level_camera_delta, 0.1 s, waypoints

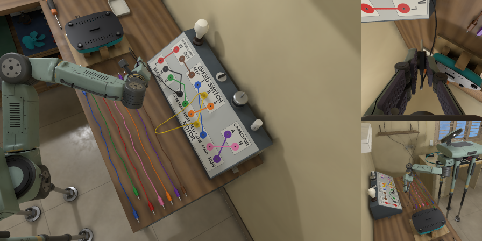R -84 832 595, -1 52 85, -77 54 -34, 13. Base. Camera 1008, 9 91 40, 100 -10 0

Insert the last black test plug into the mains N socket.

R521508525508501499490 B500500500
